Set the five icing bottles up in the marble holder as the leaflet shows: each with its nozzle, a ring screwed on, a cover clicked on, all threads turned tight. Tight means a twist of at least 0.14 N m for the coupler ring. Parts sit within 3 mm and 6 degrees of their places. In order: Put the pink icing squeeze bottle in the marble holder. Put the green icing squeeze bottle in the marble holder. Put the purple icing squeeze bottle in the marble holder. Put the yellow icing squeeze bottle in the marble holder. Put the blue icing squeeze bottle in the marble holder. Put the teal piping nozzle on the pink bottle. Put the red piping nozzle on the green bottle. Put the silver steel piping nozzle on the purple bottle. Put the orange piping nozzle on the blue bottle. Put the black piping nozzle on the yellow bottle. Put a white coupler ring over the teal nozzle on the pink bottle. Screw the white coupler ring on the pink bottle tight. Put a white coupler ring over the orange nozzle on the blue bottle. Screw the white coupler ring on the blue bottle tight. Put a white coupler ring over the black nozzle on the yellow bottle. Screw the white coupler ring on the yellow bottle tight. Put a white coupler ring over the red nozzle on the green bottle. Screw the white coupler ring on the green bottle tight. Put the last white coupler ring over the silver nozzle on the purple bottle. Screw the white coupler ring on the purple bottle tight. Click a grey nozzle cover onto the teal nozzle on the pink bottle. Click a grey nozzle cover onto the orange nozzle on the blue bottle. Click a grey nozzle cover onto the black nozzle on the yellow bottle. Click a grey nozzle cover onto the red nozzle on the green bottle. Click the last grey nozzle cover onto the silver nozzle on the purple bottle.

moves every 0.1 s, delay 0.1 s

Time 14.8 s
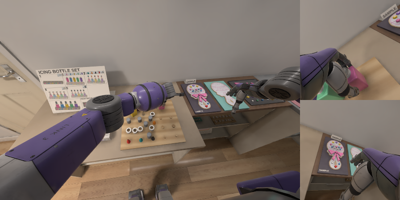C548 R599591330500600500535500594096t515488623i521606624m504606625r487607622e626534240 L522630366500600500512500401051t515486624i524420626m507420625r490460566e468562295

Lt500496500i500505500m500505500
Lt500496500i500505500m500505500
Lt500496500i500506500m500505500
Lt500496500i500506500m500505500
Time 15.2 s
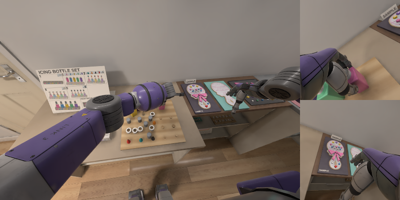C548 R599591330500600500535500594096t515488623i521606624m504606625r487607622e626534240 L522630366500600500512500401041t515482624i524426626m506425625r490460566e468562295

Lt500501500i500501500m500501500
Lt501490498i499505498m500505498r500499499
Lt502478495i499509497m499509496r500500497
Lt502470492i499514497m499513496
L500498500t502472492m499512496r500500497
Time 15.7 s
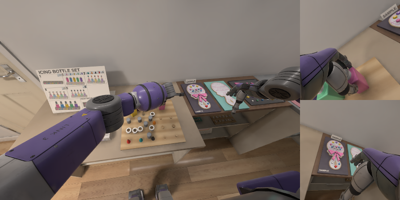C548 R599591330500600500535500594096t515488623i521606624m504606625r487607622e626534240 L522630366500600500512500401037t515481624i523428625m506428625r490460565e468562295

L500490500t502472492i499515497m500513496r500500497
L500478501i498515496m500514495
L498461500r500500497
L496448499
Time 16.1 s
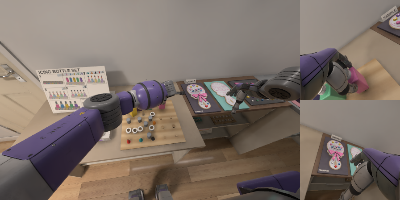C548 R599591330500600500535500594096t515488623i521606624m504606625r487607622e626534240 L522626366500600500512500401036t515479624i524428625m507428625r490460561e466560296

L489442496m499514496r500499497e473474513
L482441493e467472511
L470449489e459477507
L460457486r500499498e452482502
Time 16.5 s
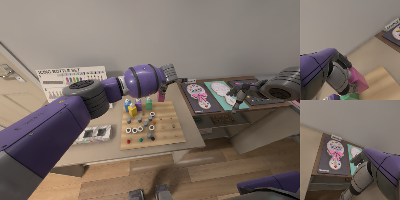C548 R599591330500600500535500594096t515488623i521606624m504606625r487607622e625534240 L518604364500600501512501401036t515480624i523429625m506428625r490459558e455551301

L450471483e445489496
L444482481e441494490
L442494479r500499499e441499483
L441502479e443502478
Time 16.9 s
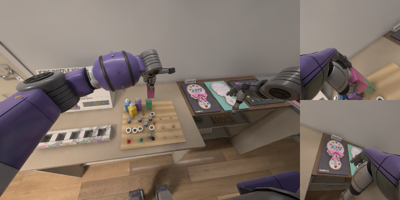C548 R599591330500600500535500594096t515488623i521606624m504606625r487607622e626534240 L499590358500600501512501401036t515480624i523429625m506428625r490458556e433546300

L440506478e444503472
L440509478e446502468
L441508479499501500500e449500464
L441510479e452499460
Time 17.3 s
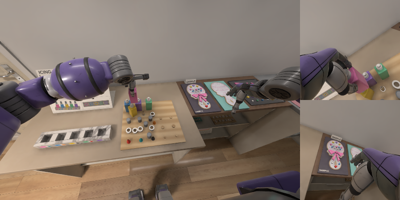C548 R599591330500600500535500594096t515488623i521606624m504606625r487607622e626534240 L474592349500600501512501401036t515480624i523429625m506428625r490457555e410547289

L441508479e456497457
L442508478e460495454
L440509478e463493451
L441508479e468491450
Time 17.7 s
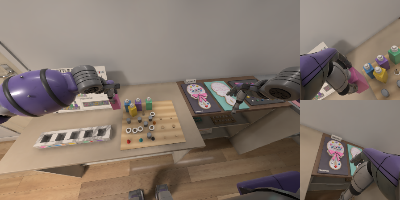C548 R599591330500600500535500594096t515488623i521606624m504606625r487607622e626534240 L450596341500600500511500401036t515480624i523429625m506428625r490457555e391546272

L441509479e473490449
L441508479e478488449
L441508479
L440508479
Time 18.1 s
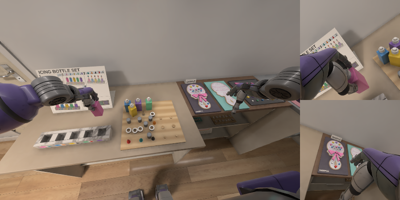C548 R599591330500600500535500594096t515488623i521606624m504606625r487607622e626534240 L426599332500600500511500401036t515480624i523429625m506428625r490457555e379542251

L441508479
L441508479
L441508479
L441508479
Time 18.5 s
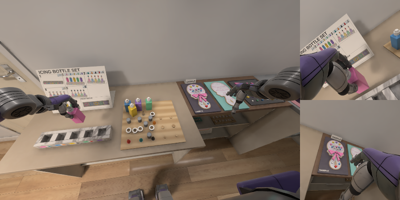C548 R599591330500600500535500594096t515488623i521606624m504606625r487607622e626534240 L401603324500600500511500401036t515480624i523429625m506428625r490457555e374536232

L441509479
L441510479
L442513479
L443517479500500501500
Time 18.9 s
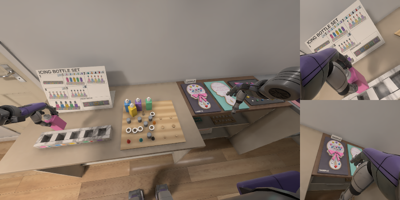C548 R599591330500600500535500594096t515488623i521606624m504606625r487607622e626534240 L377607316501600500511500401036t515480624i523429625m506428625r490457555e374532222

L450522482
L460524486
L475521491
L488516495
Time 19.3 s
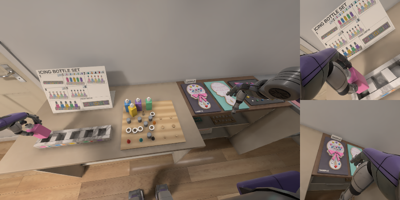C548 R599591330500600500535500594096t515488623i521606624m504606625r487607622e626534240 L356615308500600500511500401036t515480624i523429625m506428625r490457555e374533221

L498508499
L500503500
hold
hold
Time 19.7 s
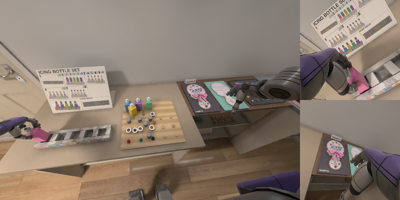C548 R599591330500600500535500594096t515488623i521606624m504606625r487607622e626534240 L353620307500600500511500401036t515480624i523429625m506428625r490457555e374534222

L501501501
L502503502
L501506502
L500508501
L500511500
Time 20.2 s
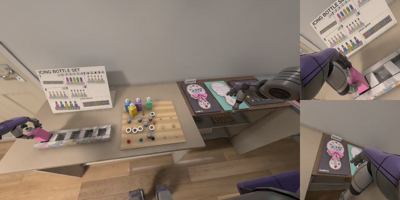C548 R599591330500600500535500594096t515488623i521606624m504606625r487607622e626534240 L354621308500600500511500401036t515480624i523429625m506428625r490457555e374535223

L500513499
L500514500
L500513500
L500512500
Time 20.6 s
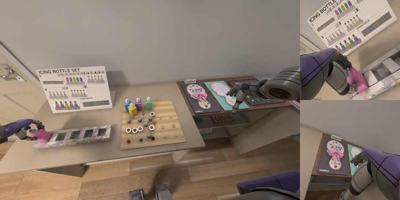C548 R599591330500600500535500594096t515488623i521606624m504606625r487607622e626534240 L354626308500600500511500401036t515480624i523429625m506428625r490457555e374537225

L500510500
L500505500
hold
L500501499
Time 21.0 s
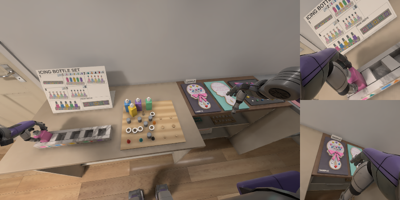C548 R599591330500600500535500594096t515488623i521606624m504606625r487607622e626534240 L354630308500600500511500401036t515480624i523429625m506428625r490457555e374539227

hold
Lt501478495i499511498m500510497
Lt500493499i500504499m500504499
L500500500t500501500i500499500m500499500
Lt500501500i500499500m500499500
Lt500502500i500498500m500498500
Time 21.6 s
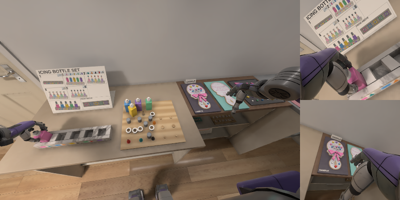C548 R599591330500600500535500594096t515488623i521606624m504606625r487607622e626534240 L354630308500600500511500401039t515481624i524427625m506427626r490457555e374539227

Lt500502500i500498500m500498500
L500499500t500505500i500494500m500494500r500501502
L500490500t500508500i500491500m500491500r500501505
L503480502r500503506
L516470507t500504500r500502506
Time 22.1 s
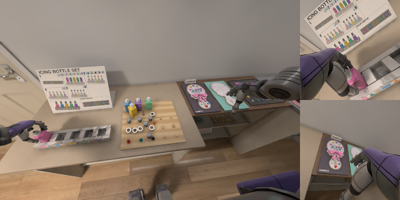C548 R599591330500600500535500594096t515488623i521606624m504606625r487607622e626534240 L354628307500600500511500401053t515488624i524419625m506419626r490458558e374538226

L531467513r500501506
L545469519
L553479521
L559487524r500500501
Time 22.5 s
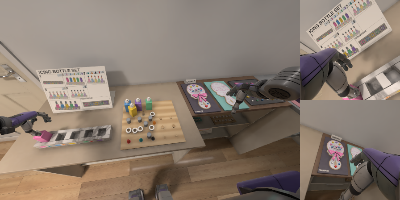C548 R599591330500600500535500594096t515488623i521606624m504606625r487607622e625534240 L367616313499600500511500401058t515490624i524417625m506417626r490460565e374534223

L560491525500500499500e500506521
L560494525
L559495525
L559498523
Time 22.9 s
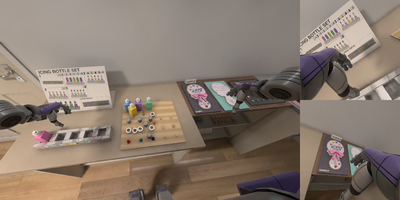C548 R599591330500600500535500594096t515488623i521606624m504606625r487607622e626534240 L392612323500600500511500401058t515490624i524417625m506417626r490460566e374536230

L560498524
L560497524
L560497524
L560497524
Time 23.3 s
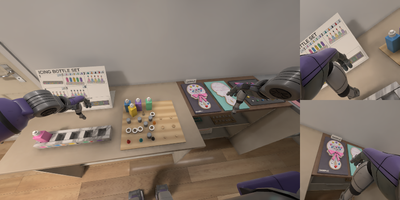C548 R599591330500600500535500594096t515488623i521606624m504606625r487607622e626534240 L417610333500600500511500401058t515490624i524417625m506417626r490460566e377542245

L559497524e524514548
L560496525e529512550
L560497524e534511548
L561497525e539511547
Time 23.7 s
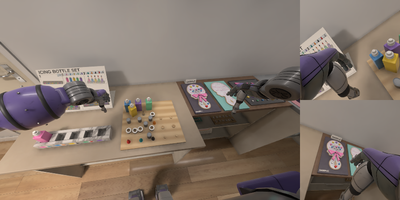C548 R599591330500600500535500594096t515488623i521606624m504606625r487607622e626534240 L442609343500600500511500401058t515490624i524417625m506417626r490460566e387548265

L559497524e542509543
L558498523500499500500e545508540
L559497524e549506537
L560498525e553505534
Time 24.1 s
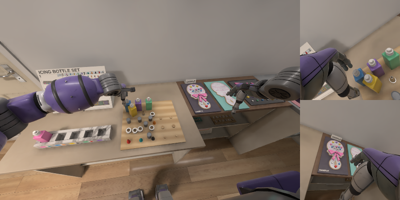C548 R599591330500600500535500594096t515488623i521606624m504606625r487607622e626534240 L467608352500600499512499401058t515490624i524417625m506417626r490460566e404553283

L560500524e555503529
L556503522e554503524
L549504519e550503517
L534508513e536504510
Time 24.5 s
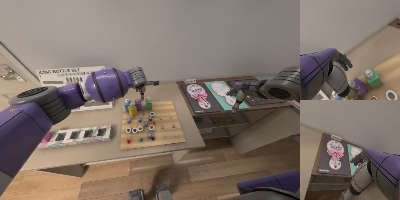C548 R599591330500600500535500594096t515488623i521606624m504606625r487607622e625534240 L491609362500600499512499401058t515490624i524417625m506417626r490460566e427554296

L520509509
L508508504
hold
L500500500
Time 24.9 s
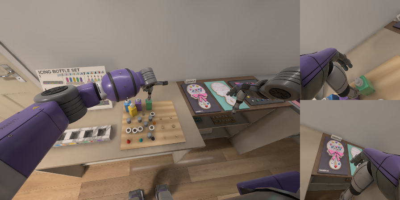C548 R599591330500600500535500594096t515488623i521606624m504606625r487607622e626534240 L498611365500600499512499401058t515490624i524417625m506417626r490460566e438555298

hold
L500501500
L500508500
L500516500500501500500
L500523500
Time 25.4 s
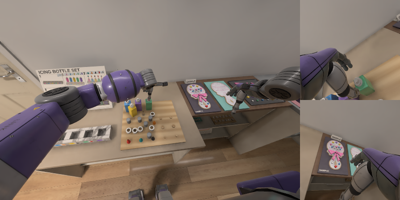C548 R599591330500600500535500594096t515488623i521606624m504606625r487607622e626534240 L499613365500600500512500401058t515490624i524417625m506417626r490460566e438556298

L500527500501501500500
L500530500
L500530500
L499524500
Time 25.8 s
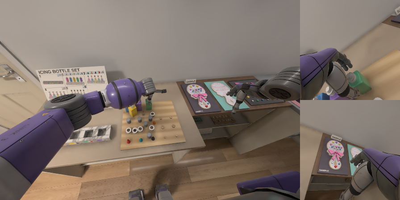C548 R599591330500600500535500594096t515488623i521606624m504606625r487607622e626534240 L499625365500600500511500401058t515490624i524417625m506417626r490460566e440561296

L500516499
L500508500
hold
hold
